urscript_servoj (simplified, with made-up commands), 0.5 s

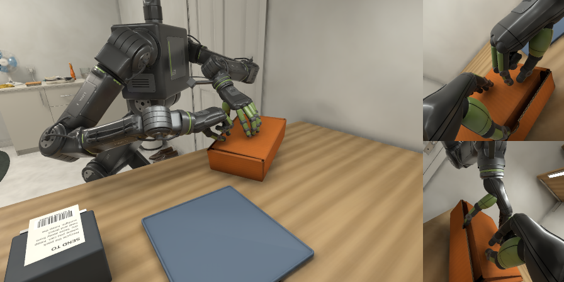R joints -35 30 28 136 97 -51 -55, 317 -222 107, 46 45 -77, 53 56 64, 0, tips 15 36 124, 16 57 126, 6 44 75, -10 41 66, -22 39 60. L joints 71 0 -88 113 31 -86 63, 349 -160 104, 17 1 -99, -71 70 -11, 88, tips 17 0 124, 21 -104 125, 4 -104 125, -13 -104 122, -28 -102 103. Torso joints 373. Base. Camera 431 -854 349, -22 90 -38, 97 23 -3
right: servoj([-0.6120, 0.5188, 0.4919, 2.3771, 1.6868, -0.8824, -0.9608])
right: rq_move(255)
right: set_thumb([0.015, 0.036, 0.124])
right: set_index([0.016, 0.057, 0.126])
right: set_middle([0.006, 0.044, 0.075])
right: set_ring([-0.010, 0.041, 0.066])
right: set_little([-0.022, 0.039, 0.060])
left: servoj([1.2384, 0.0049, -1.5391, 1.9732, 0.5397, -1.5026, 1.0922])
left: rq_move(21)
left: set_thumb([0.017, 0.000, 0.124])
left: set_index([0.021, -0.104, 0.125])
left: set_middle([0.004, -0.104, 0.125])
left: set_ring([-0.013, -0.104, 0.122])
left: set_little([-0.028, -0.102, 0.103])
set_torso([0.373])
set_base([0.000, 0.000, 0.0000])

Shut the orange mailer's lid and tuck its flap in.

right: servoj([-0.6116, 0.5160, 0.4845, 2.3642, 1.6810, -0.8849, -0.9750])
right: rq_move(201)
right: set_thumb([0.009, 0.015, 0.127])
right: set_index([0.016, 0.056, 0.126])
right: set_middle([0.006, 0.043, 0.075])
left: servoj([1.2411, 0.0020, -1.5911, 1.9816, 0.4690, -1.4891, 1.1216])
left: rq_move(3)
left: set_thumb([0.011, 0.006, 0.123])
left: set_middle([0.004, -0.103, 0.125])
left: set_ring([-0.013, -0.105, 0.122])
left: set_little([-0.028, -0.102, 0.104])
set_base([0.000, 0.000, -0.0005])
